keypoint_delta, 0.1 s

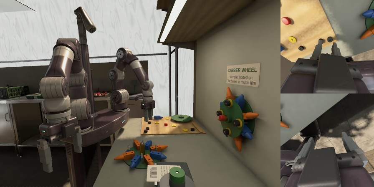R -255 256 408, 1 100 -1, -43 0 -91, 94. L 41 306 887, -1 100 -2, -67 -2 -74, 35. Base. Camera 403, -1 15 99, 100 4 0

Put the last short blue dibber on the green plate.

R500500500500500500500500500 L523503556511501499492499512 B500500500
